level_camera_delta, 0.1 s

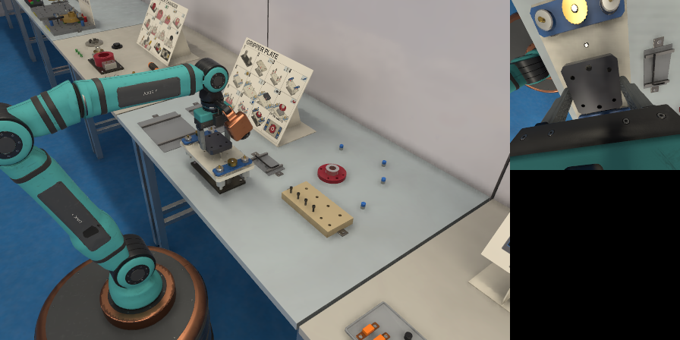R -132 718 1126, 0 100 0, 83 0 56, 80. Base. Camera 1700, 0 59 80, 100 1 0

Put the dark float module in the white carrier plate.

R500502500500500500490 B500500500
